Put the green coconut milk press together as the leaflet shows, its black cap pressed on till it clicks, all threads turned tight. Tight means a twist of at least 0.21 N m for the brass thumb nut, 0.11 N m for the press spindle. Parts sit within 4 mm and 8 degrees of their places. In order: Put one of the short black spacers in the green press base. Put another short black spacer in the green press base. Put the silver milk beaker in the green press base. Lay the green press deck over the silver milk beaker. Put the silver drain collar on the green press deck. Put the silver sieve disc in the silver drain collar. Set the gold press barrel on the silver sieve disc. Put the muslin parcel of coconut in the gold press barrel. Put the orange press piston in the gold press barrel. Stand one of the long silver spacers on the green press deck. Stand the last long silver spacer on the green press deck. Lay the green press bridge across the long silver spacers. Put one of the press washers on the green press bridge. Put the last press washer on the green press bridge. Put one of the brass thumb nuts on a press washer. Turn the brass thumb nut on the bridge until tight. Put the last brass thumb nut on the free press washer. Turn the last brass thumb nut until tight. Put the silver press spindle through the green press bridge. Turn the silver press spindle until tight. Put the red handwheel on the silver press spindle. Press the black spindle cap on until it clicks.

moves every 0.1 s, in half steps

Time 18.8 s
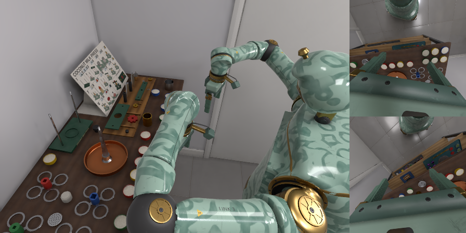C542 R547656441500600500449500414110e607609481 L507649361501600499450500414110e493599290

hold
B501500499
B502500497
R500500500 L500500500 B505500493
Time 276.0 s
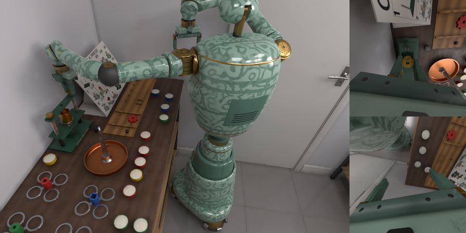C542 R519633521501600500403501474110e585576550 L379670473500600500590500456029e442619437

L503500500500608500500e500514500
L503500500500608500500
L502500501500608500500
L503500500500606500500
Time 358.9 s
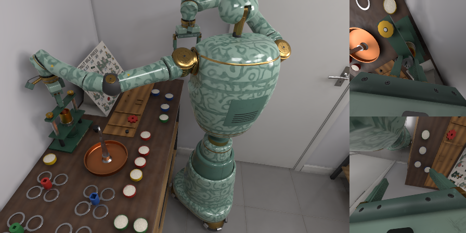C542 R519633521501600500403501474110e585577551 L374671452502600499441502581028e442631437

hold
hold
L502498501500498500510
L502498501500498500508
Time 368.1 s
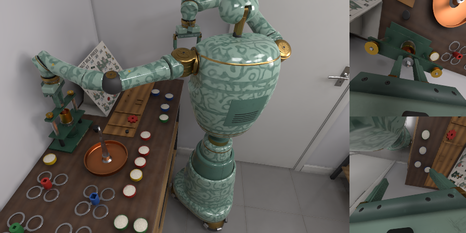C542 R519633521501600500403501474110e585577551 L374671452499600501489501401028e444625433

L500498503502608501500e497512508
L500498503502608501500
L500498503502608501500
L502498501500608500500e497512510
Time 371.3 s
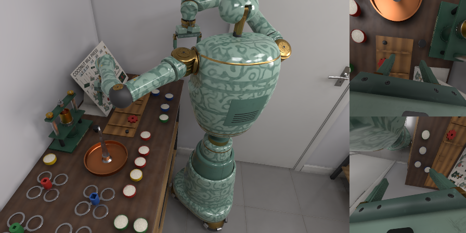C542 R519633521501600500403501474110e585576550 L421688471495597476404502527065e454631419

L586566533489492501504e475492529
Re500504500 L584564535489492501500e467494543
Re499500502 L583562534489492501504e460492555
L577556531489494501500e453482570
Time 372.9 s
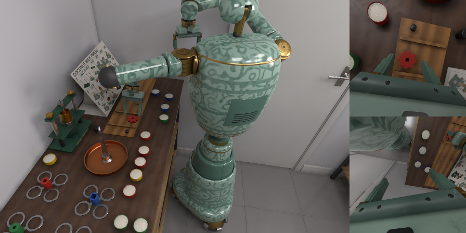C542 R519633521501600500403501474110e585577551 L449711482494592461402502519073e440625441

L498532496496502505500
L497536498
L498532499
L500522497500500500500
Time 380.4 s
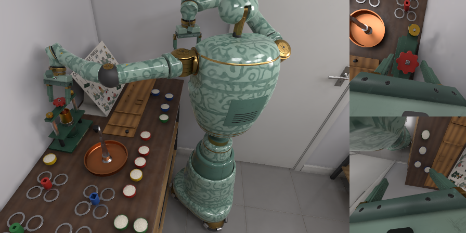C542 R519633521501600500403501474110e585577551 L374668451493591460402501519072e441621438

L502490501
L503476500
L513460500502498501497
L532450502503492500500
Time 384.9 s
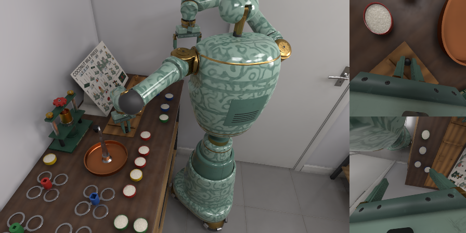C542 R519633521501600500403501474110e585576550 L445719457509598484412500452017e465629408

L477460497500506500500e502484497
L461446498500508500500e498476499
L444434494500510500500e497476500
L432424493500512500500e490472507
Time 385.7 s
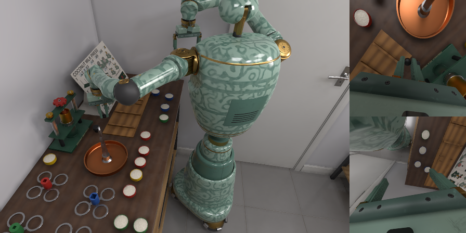C542 R519633521501600500403501474110e585576550 L420692455506598483406500466017e462620410

L419420493500516500500e473484525
L419420493499514502500e471484528
L419422493499514502500e466484534
L418422492499516502500e466488537
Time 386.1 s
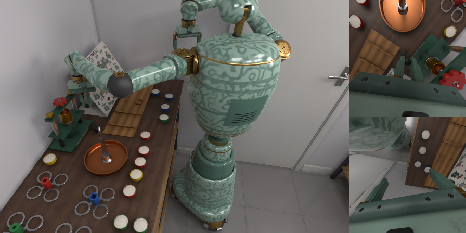C542 R519633521501600500403501474110e585576550 L401673453505598483402501479017e456617416

L415428492499516502500e463492545
L413438491499516502500e460500552
L419452493499516502500
L429464493499514502500
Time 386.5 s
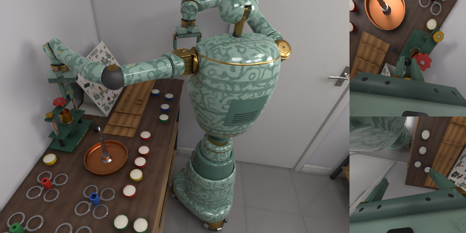C542 R519633521501600500403501474110e585576550 L384661452503599483400501490017e447616427

L448478495499510502500
L465488496499506502500
L482494497
hold
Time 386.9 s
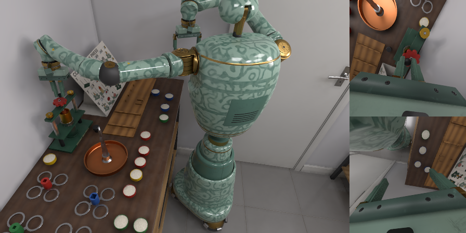C542 R519633521501600500403501474110e585576550 L377658451502598482400501494017e443616435

hold
hold
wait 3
L496500499
L490504500
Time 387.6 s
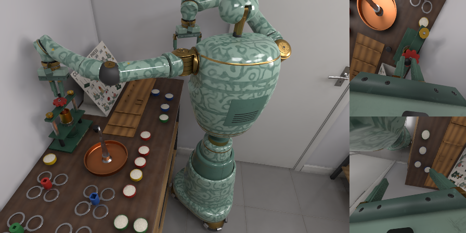C542 R519633521501600500403501474110e585576550 L377659451502598482400501494017e443616435

L486508499
L487510497499500502500
L492512497
L498512499
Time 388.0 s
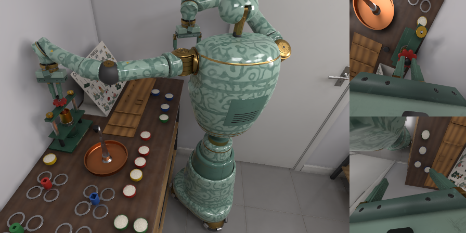C542 R519633521501600500403501474110e585576550 L374661451501598482400500494017e441617437

L500512500
L500512500
L500508500
L503504500
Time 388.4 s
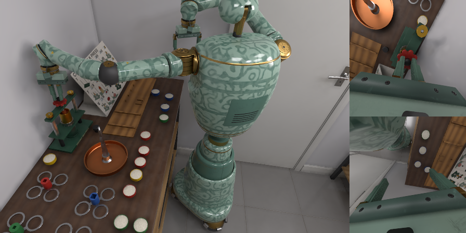C542 R519633521501600500403501474110e585576550 L374664451501598482400500494017e441617437

L503502500
hold
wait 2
L500502500
L500506500
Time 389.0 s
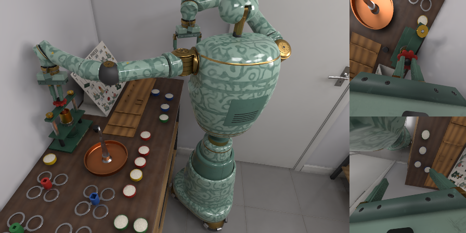C542 R519633521501600500403501474110e585576550 L374664451501598482400500494017e441618437

L501510498
L500516500
L500520500
L500520500
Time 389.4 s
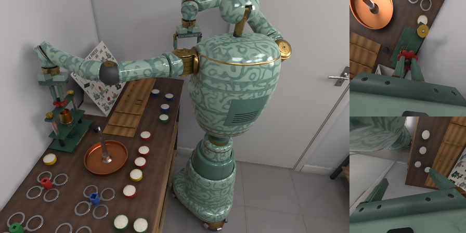C542 R520633521501600500403501474110e585576550 L374665451501598482400499494018e441618437

L500518500
hold
hold
L500512500
L500506500
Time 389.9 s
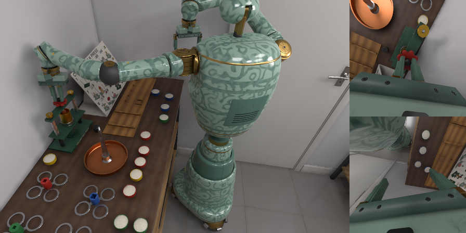C542 R520633521501600500403501474110e585576550 L374665451501598482400500494018e442618437

L500500500
L500496500
L500494500
hold
hold
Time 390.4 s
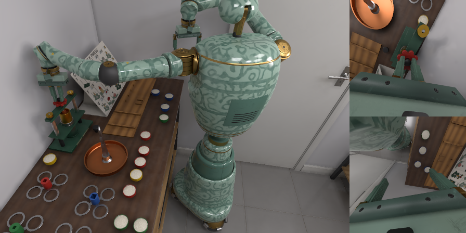C542 R519633521501600500403501474110e585576550 L374665451502598482400501494018e442617437

L500494500500500500512
hold
hold
hold
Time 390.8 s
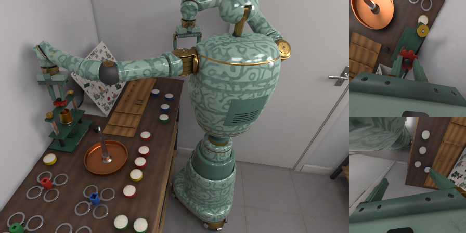C542 R519633521501600500403501474110e585576550 L374664451502598482400501494029e441617437

L501494498
L503480500
L516464499499500502507
L534452501
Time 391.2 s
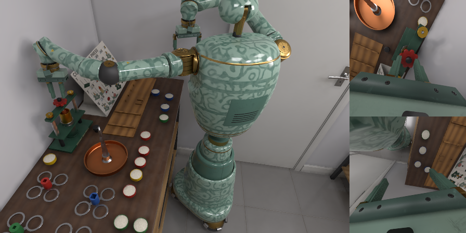C542 R519633521501600500403501474110e585576550 L375661451501598482400500494033e442616436

L558446500500500500516e528484451
L583448501e542476436
L594454502501500498513e548466434
L597458502e555450439
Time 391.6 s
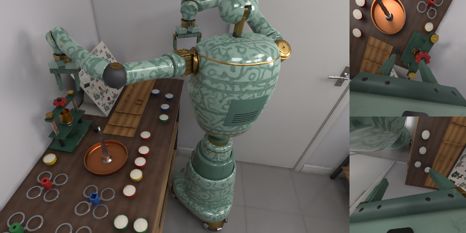C542 R519633521501600500403501474110e585576550 L393649452500598482400499494062e450611424

L583466501501500498504e551446453
L560476501
L536486502
hold
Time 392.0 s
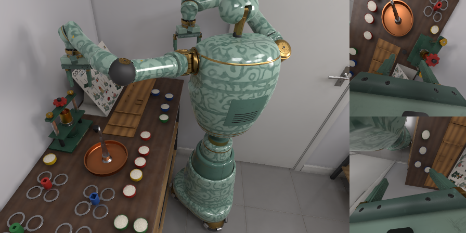C542 R519633521501600500403501474110e585576550 L404644452500598482400499494066e459603416

hold
hold
hold
hold
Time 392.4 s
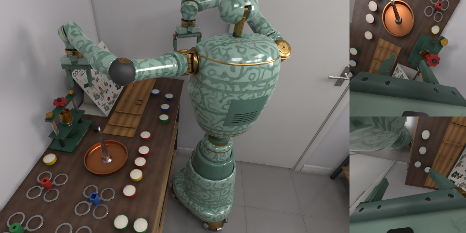C542 R519633521501600500403501474110e585576550 L404644452501598482400500494066e459603416

hold
hold
hold
hold
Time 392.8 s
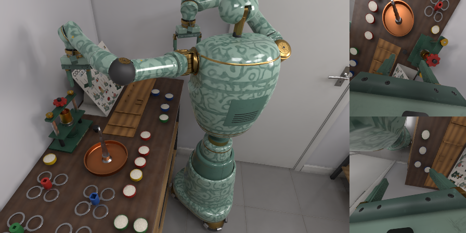C542 R519633521501600500403501474110e585576550 L404644452501598482400500494066e459603416

done
